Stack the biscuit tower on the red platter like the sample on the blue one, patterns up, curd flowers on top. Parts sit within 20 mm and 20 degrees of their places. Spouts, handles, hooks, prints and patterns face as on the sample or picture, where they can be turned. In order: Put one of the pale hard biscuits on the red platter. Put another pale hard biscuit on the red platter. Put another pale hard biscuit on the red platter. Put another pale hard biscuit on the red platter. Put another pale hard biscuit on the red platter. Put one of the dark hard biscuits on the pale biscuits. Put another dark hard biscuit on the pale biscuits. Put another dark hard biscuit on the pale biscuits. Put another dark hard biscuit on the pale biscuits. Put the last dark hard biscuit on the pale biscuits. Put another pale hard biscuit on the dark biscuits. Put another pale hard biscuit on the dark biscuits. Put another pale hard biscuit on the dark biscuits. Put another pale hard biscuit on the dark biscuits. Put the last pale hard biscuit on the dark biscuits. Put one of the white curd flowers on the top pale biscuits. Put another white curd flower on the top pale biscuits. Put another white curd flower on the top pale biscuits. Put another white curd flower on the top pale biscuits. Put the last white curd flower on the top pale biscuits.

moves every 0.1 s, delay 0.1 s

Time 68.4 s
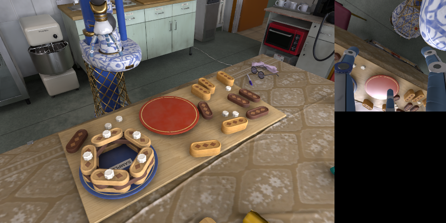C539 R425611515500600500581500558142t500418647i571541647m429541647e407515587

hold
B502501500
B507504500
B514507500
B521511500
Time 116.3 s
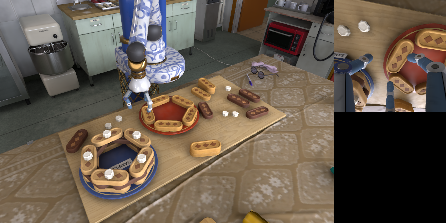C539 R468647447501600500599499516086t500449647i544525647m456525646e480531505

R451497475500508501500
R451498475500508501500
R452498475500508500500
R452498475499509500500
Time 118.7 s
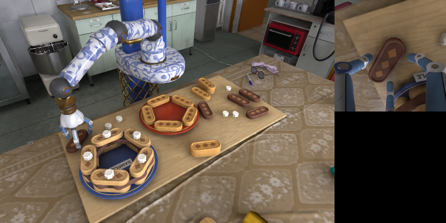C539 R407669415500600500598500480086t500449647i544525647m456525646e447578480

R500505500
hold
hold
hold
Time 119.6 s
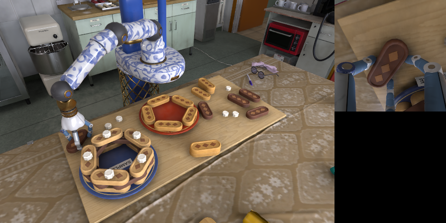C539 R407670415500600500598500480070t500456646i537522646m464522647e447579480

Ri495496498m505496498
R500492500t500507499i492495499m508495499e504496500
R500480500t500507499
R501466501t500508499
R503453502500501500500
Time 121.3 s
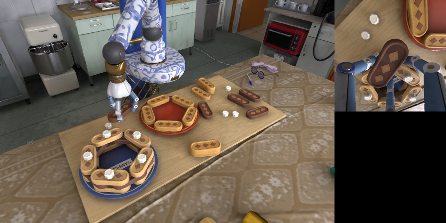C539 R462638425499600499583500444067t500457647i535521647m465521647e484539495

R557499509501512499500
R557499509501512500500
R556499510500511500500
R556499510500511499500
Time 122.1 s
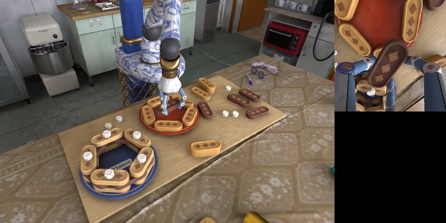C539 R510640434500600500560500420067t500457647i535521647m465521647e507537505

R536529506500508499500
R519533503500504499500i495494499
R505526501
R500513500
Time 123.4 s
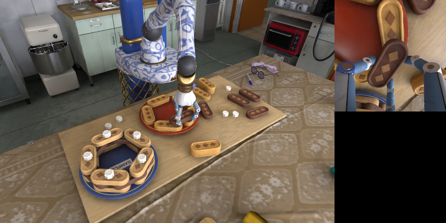C539 R520658436500600500554500416067t500457647i536520647m466520647e514545500

R500504500t500507499m505494498
hold
hold
Rt500505499i496496499m504496499
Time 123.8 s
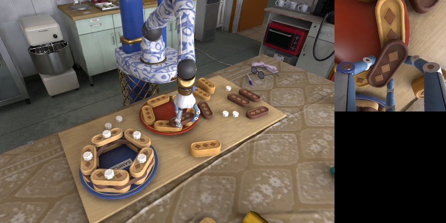C539 R520660436500600500554500416067t500457647i535520647m465520647e514546499

R500500500t500502500i499499500m501499500
Rt500499500i501500500m500501500
Rt500499500i501501500m499501500
Rt500498500i502501500m498501500
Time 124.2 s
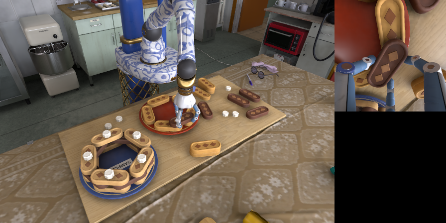C539 R520660436500600500554500416071t500455647i537522647m464522647e514546499

Rt500498500i502501500m497501500
Rt500495500i506503500m493503500
Rt500494500i507504500m492504500
Rt500496500
hold
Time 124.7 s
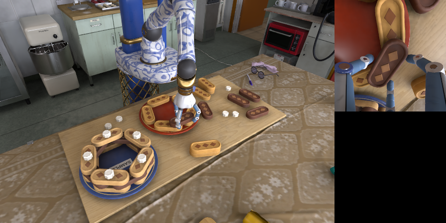C539 R520660436500600500554500416084t500449647i543525647m457525647e514546499

R500497500
R502487501
R507476502500501500500
R524476506
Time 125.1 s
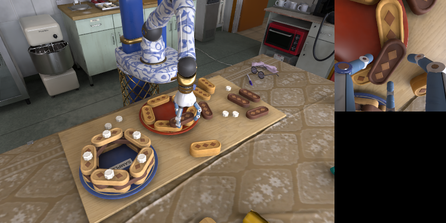C539 R522653437500600500553499415086t500449647i544525647m456526647e514543502

R541482509500501500500
R551492512500502500500
R553498513e525507513
R554502513500502499500e526510511
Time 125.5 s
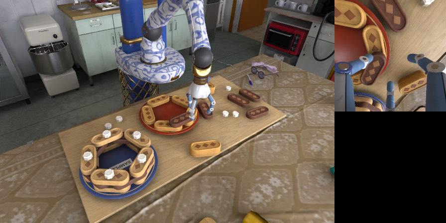C539 R540650442500600500551500414086t500449647i544525647m456526647e522543508

R554504513
R553505513500502499500
R554505513
R554505512499502500500
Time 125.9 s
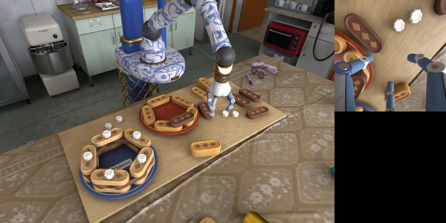C539 R566652448501600500549500413086t500449647i544525647m456526647e532549511

R553505512499502499500
R553505513499502499500
R553504513
R554504513500502499500
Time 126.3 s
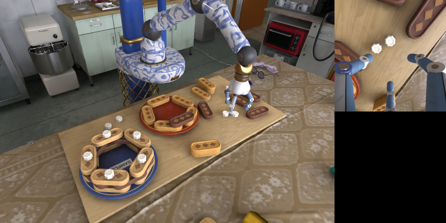C539 R588654454501600499547499412086t500449647i544525647m456526647e542558514

R554505512
R553507512499502499500
R550509512
R539514509
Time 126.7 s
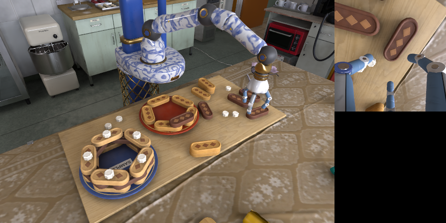C539 R608657459501600498544498410086t500449647i544525647m456526647e550574514

R526517505500501498500
R512512502
R504504500500500499500
hold
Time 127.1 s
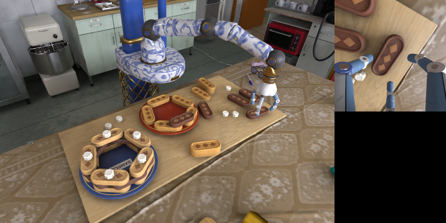C539 R615662461502600499544498410086t500449647i544525647m456526647e551584512

hold
R499505500
R499512500500501500500
R499516500
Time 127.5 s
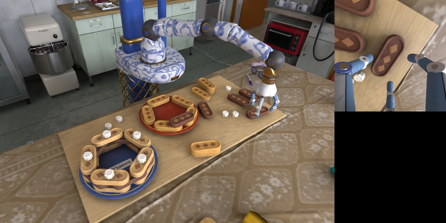C539 R614664461502600499543498410086t500449647i544525647m456526647e551585512

R500516499
R500513500
R500509500
hold
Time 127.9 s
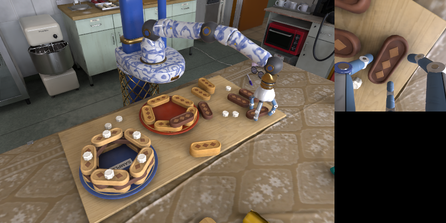C539 R614670460502600499543498410086t500449647i544525647m456526647e552588511

R500501500
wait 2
Rt500505500i495497500m505497500
Rt500511500i490494500m510494500
Rt500512500i490494500m510494500
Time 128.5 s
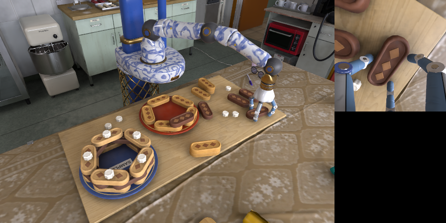C539 R614670460502600499543498410077t500453647i540523647m460524647e552588511

Rt500502500i498498500m502498500
Rt500504499i494496499m506496499
Rt500505498i493496498m506496498
R499494500t500508498i492495498m508495498
R498483500
R491475502500501499500
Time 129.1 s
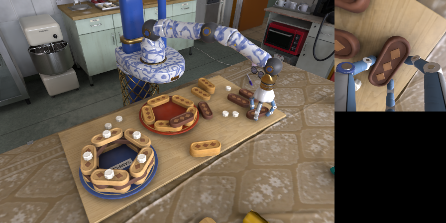C539 R614669460502600499543498410067t500457646i535521646m465521646e552586512

R479474505500503500500i494495499
R468478508500505500500e495449520
R461483510500505500500
R455488510500506500500
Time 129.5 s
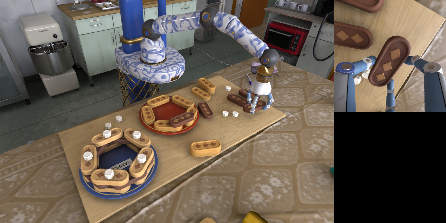C539 R603659463503600498538497407067t500457646i535521646m465521646e549565519

R449491511500507501500
R447493512501507501500
R446493513501507501500
R445493512501507501500t500507499i494495499m505494499
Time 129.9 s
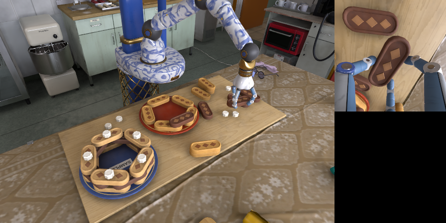C539 R584656467503600498530497405067t500457646i535521646m465521646e540548525

R446493512500507501500
R446494512500507501500
R446494513501507501500
R446494512501507501500
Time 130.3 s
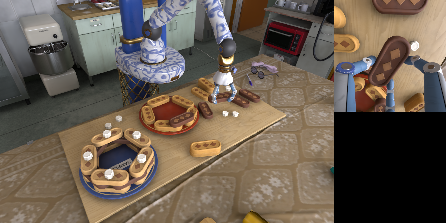C539 R561653472503600497520497402067t500457646i535521646m464520646e529536528

R446493512501507501500
R446493512501507501500
R446494512501507501500
R447494512500507501500i495494499
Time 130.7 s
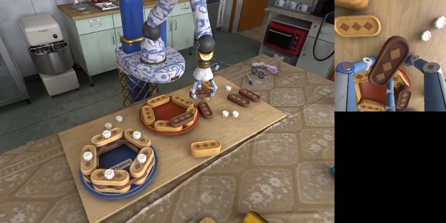C539 R538651477503600498510497401067t500457646i535521646m464520646e517527530

R447494511500508501500
R447495511501508501500
R446498511501507501500
R454504510500506501500
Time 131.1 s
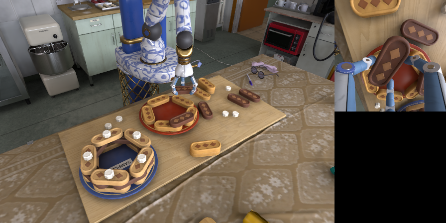C539 R513649482502600497498497400067t500457646i536520646m464520646e505521533

R467512507500505501500
R481513503
R492507501i498495499m503494499e506504494
Re506502499
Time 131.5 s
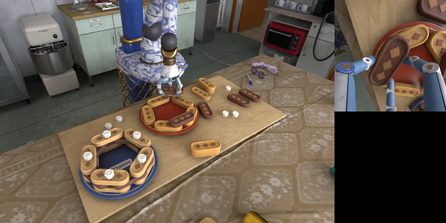C539 R504653484502600497494497400065t500457647i533519646m466520646e503522530

hold
hold
R499509499500502501500
R498517499501503501500
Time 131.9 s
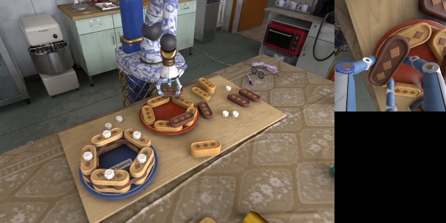C539 R504654484501600497493497400065t500457647i533519646m466520646e505522529

R499518499501503500500
R499512500
R499506501
hold
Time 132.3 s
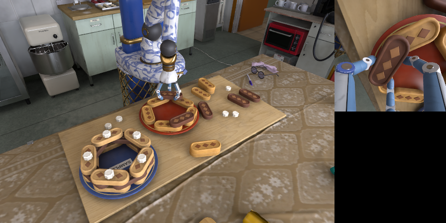C539 R503660484501600498490498401065t500457647i533519646m466520646e507525523

Ri499495499m502494499
hold
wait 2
R501500500
R501501500
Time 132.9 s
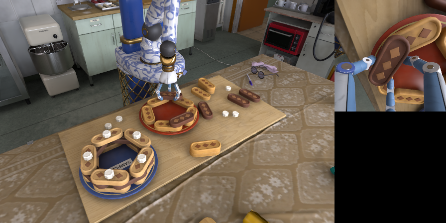C539 R503660484501600498490498400065t500457647i533519646m466520646e507525523

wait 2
Rt500506499i500497500m502495499
Rt500502500i500499500m501498500
Rt500499500i501500500m499500500
Rt500499500i501501500m499501500
Rt500498500i502501500m498501500
Rt500498500i503501500m497501500
Rt500494500i508504500m493503500
Rt500493500i509505500m492504500
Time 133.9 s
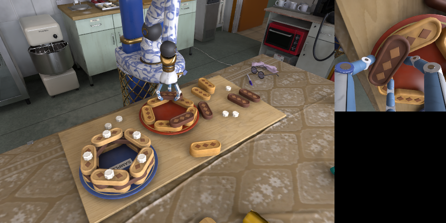C539 R503660484501600498490498400070t500454647i535521646m464522646e507525523

Rt500496500i507504501
Ri504502501m496502500
R500498500
R502487500
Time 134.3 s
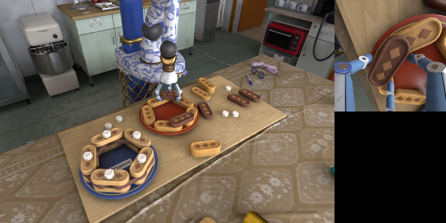C539 R503660484501600498490498400085t500449647i544525647m457525646e507525523

R507477500500501500500
R523475501500505500500
R539481501500509500500
R549489501500511500500
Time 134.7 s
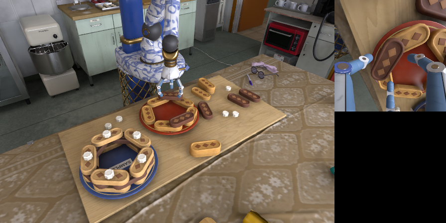C539 R510652484501600498486498401086t500449647i544525647m456525646e508522533

R553496501500512500500
R554501502501513500500
R554503502501513499500
R553503502500512499500
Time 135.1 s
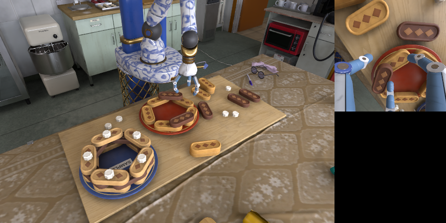C539 R532650485500600499468499405086t500449647i544525647m456525646e520526537

R553503501500512499500
R553503502500512499500
R553503502500512499500
R553503502500513499500
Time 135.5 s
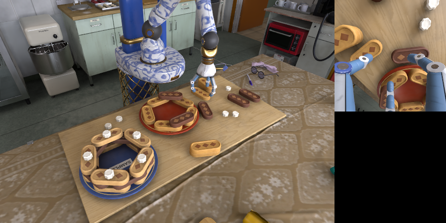C539 R554652486500600499452499412086t500449647i544525647m456525646e532533541

R553503501501513499500e529524509
R553503501501512499500e528526508
R553505502500512500500e526527505
R552508501500512500500e524529501
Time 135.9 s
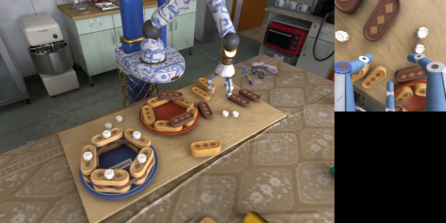C539 R580653488499600500435499424086t500449647i544525647m456525646e544545544

R549512501500511499500e523531499
R535519500500508499500
R519522500500504499500
R507515499
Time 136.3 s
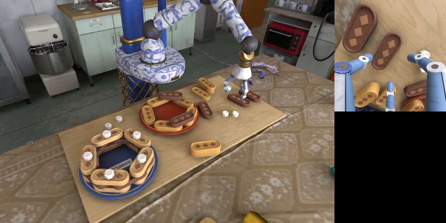C539 R594659489499600500427499432086t500449647i544525647m456525646e552557543

hold
R499500500499500499500
hold
hold
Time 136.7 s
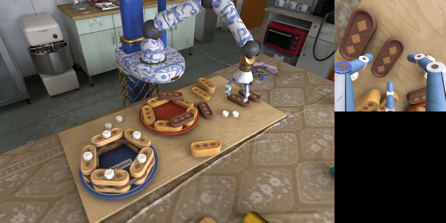C539 R595662489500600500426500432086t500449647i544525647m456525646e552557543

hold
R500500500
R500503499
R501509498500501500500
R501514498
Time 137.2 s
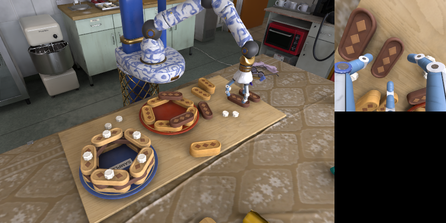C539 R595665488500600500426500433086t500449647i544525647m456525646e553558543

R501516499
R500515500
R500511500
R500506500
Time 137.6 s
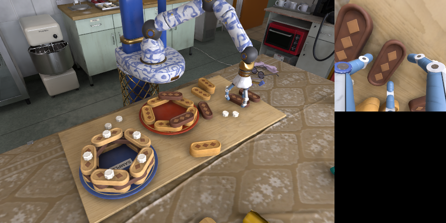C539 R596670488500600500426500433086t500449647i544525647m456525646e554561541

R500503500
hold
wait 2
Rt500506500i495497500m505497500
Rt500511500i490494500m510494500
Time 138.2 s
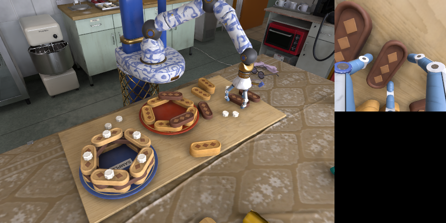C539 R596671488500600500426500433085t500449647i544525647m456525646e555562541

Rt500512500i490494500m510494500
Rt500502500i497498500m503498500
Rt500504499i495497499m505497499
Ri494496498m506496499
R498494500t500508499i492495498m508495499
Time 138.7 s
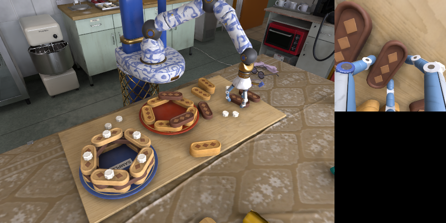C539 R596671488500600500426500433068t500457647i536521646m464521646e555562541

R495484499500501500500m507495499
R484477495500503500500t500508499
R468476490500507500500i494495499
R456479487501509500500t500507499
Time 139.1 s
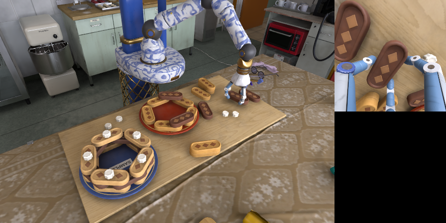C539 R586662485500600500422500438067t500457647i535521646m465521646e551555542

R450482485501510500500
R449486485500510500500e483479495
R448488485500510501500
R449488485500510501500
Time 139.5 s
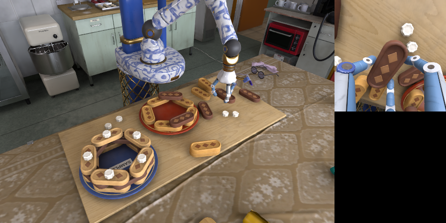C539 R568657479501600500414501448067t500457647i535521646m465521646e543545539

R449488484500511501500
R448489484500511501500
R448489485501510501500i495494499m505494499
R449490485501510500500
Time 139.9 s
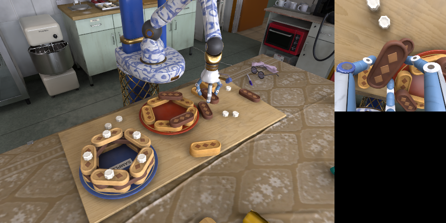C539 R546652472500600500407500462067t500457647i535521646m465521646e535538535

R449492485500510500500
R456499487500509501500e491498487
R468508490500506501500e499504486
R482511494500504501500
